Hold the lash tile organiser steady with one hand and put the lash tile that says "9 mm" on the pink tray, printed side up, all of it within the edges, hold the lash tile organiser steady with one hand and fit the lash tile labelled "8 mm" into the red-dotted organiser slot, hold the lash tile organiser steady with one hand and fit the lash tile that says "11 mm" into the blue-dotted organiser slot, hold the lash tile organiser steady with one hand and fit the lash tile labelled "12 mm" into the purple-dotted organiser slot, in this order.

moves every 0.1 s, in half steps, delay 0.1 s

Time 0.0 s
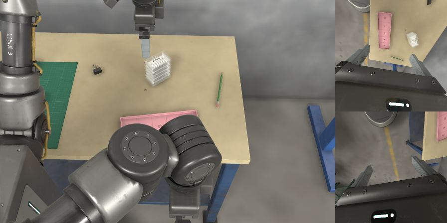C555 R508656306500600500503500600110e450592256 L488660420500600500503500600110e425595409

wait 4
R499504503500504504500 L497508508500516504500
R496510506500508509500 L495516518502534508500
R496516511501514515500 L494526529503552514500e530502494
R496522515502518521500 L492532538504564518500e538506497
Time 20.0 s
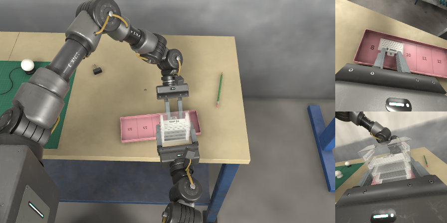C555 R506716387487500599599500513090e493706258 L508750411510563423401500488030e452658441

hold
hold
hold
L500482500
L500462500
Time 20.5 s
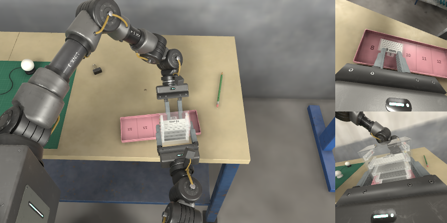C555 R506716387487500599599500513090e493706258 L508749411510563423401500488030e452658441

L498432496497500499500
L493408490493500499500
L486388471476502496500
L478388451460502495500
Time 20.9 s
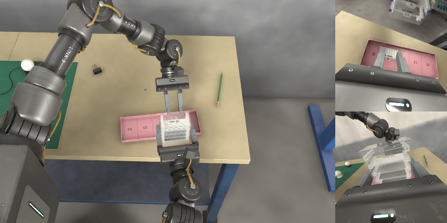C555 R506716387487500599599500513090e493706258 L508735410510561421401500487030e447651442

L483420430462502496500
L494456420477502498500
L503484429e494514505
L505494451496500500500e497510504
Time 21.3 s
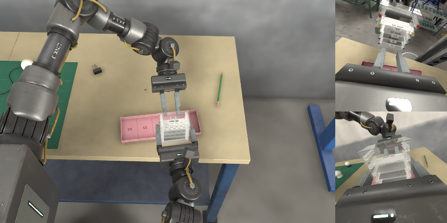C555 R506716387487500599599500513090e493706258 L505721397511543410401500488030e437652445

L502498477
hold
hold
hold
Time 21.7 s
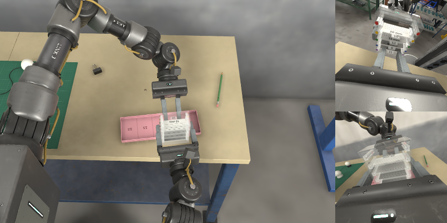C555 R506716387487500599599500513090e493706258 L506721392511542410401500488030e436653446

hold
L501500493
L500500487
L502500481
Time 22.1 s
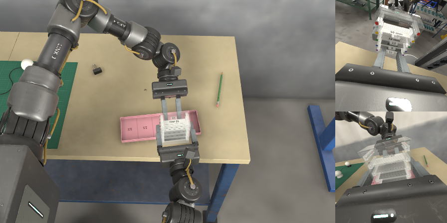C555 R506716387487500599599500513090e493706258 L506721392511542410401500488030e437653446

L502500481
L502500486
L500500491
L500498496
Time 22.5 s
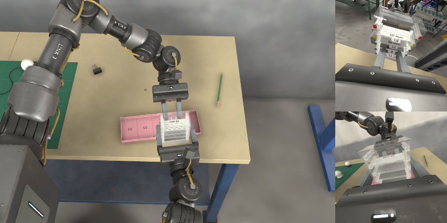C555 R506716387487500599599500513090e493706258 L506721389511542410401500488030e437653446

hold
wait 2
L499500498500500500470
hold
hold
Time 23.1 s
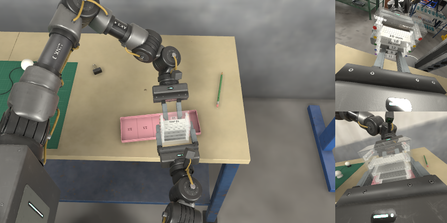C555 R506716387487500599599500513090e493706258 L506721388511542410401500488024e438653446

hold
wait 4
L499500507
L496498515
L496498529
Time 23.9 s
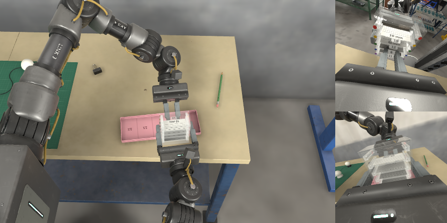C555 R506716387487500599599500513090e493706258 L506721389511542410401500488019e437653446

L494500538
L493500546
L494500547
L493500546
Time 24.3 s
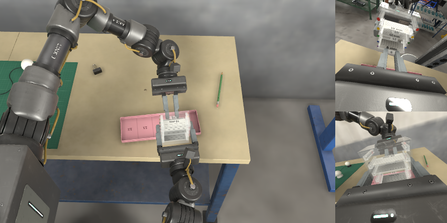C555 R506716387487500599599500513090e493706258 L505721397511542410401500488019e436653446

L495498540
L494494529
L498484519
L497462508
